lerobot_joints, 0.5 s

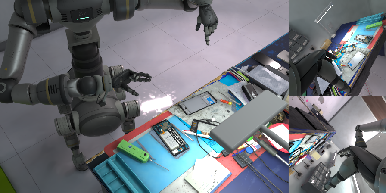R joints 71 30 -75 113 -81 7 47, 538 147 161, 71 70 7, -70 71 -4, 81, tips 13 -11 103, 20 89 104, 5 90 105, -8 34 56, -18 32 50. L joints -3 70 60 127 82 -98 20, 430 430 252, 0 0 -100, -100 0 0, 61, tips 13 11 103, 13 -89 104, 5 -36 62, -9 -34 55, -18 -33 50. Torso joints 211. Camera 1293 -98 952, -65 22 -73, 31 95 1
{"right_j1.pos": 71.4, "right_j2.pos": 30.4, "right_j3.pos": -75.1, "right_j4.pos": 113.3, "right_j5.pos": -80.6, "right_j6.pos": 7.3, "right_j7.pos": 47.4, "right_grip.pos": 100, "right_thumb_x.pos": 12.6, "right_thumb_y.pos": -10.6, "right_thumb_z.pos": 103.2, "right_index_x.pos": 19.8, "right_index_y.pos": 88.9, "right_index_z.pos": 104.3, "right_middle_x.pos": 5.2, "right_middle_y.pos": 89.6, "right_middle_z.pos": 105.3, "right_ring_x.pos": -8.5, "right_ring_y.pos": 33.9, "right_ring_z.pos": 55.7, "right_little_x.pos": -17.7, "right_little_y.pos": 32.3, "right_little_z.pos": 50.2, "left_j1.pos": -2.7, "left_j2.pos": 70.4, "left_j3.pos": 59.6, "left_j4.pos": 126.8, "left_j5.pos": 82.4, "left_j6.pos": -97.9, "left_j7.pos": 19.6, "left_grip.pos": 75, "left_thumb_x.pos": 12.7, "left_thumb_y.pos": 10.6, "left_thumb_z.pos": 103.2, "left_index_x.pos": 13.1, "left_index_y.pos": -88.9, "left_index_z.pos": 103.9, "left_middle_x.pos": 5.2, "left_middle_y.pos": -36.3, "left_middle_z.pos": 62.3, "left_ring_x.pos": -8.6, "left_ring_y.pos": -33.9, "left_ring_z.pos": 55.4, "left_little_x.pos": -18.1, "left_little_y.pos": -32.6, "left_little_z.pos": 50.4, "t1.pos": 211.2}

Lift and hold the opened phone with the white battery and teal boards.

{"right_j1.pos": 66.5, "right_j2.pos": 29.7, "right_j3.pos": -77.2, "right_j4.pos": 113.3, "right_j5.pos": -66.6, "right_j6.pos": -11.6, "right_j7.pos": 76.7, "right_grip.pos": 100, "right_thumb_x.pos": 12.5, "right_thumb_y.pos": -10.3, "right_thumb_z.pos": 103.3, "right_index_x.pos": 19.9, "right_index_y.pos": 89.0, "right_index_z.pos": 104.3, "right_middle_x.pos": 5.3, "right_middle_y.pos": 89.6, "right_middle_z.pos": 105.3, "right_ring_x.pos": -8.6, "right_ring_y.pos": 34.1, "right_ring_z.pos": 55.6, "right_little_x.pos": -17.1, "right_little_y.pos": 32.3, "right_little_z.pos": 50.4, "left_j1.pos": -2.7, "left_j2.pos": 70.4, "left_j3.pos": 59.6, "left_j4.pos": 126.8, "left_j5.pos": 82.5, "left_j6.pos": -98.0, "left_j7.pos": 19.6, "left_grip.pos": 75, "left_thumb_x.pos": 12.6, "left_thumb_y.pos": 10.3, "left_thumb_z.pos": 103.3, "left_index_x.pos": 13.4, "left_index_y.pos": -89.0, "left_index_z.pos": 104.2, "left_middle_x.pos": 5.3, "left_middle_y.pos": -37.1, "left_middle_z.pos": 62.9, "left_ring_x.pos": -8.6, "left_ring_y.pos": -34.0, "left_ring_z.pos": 55.3, "left_little_x.pos": -18.0, "left_little_y.pos": -32.6, "left_little_z.pos": 50.6, "t1.pos": 211.0}
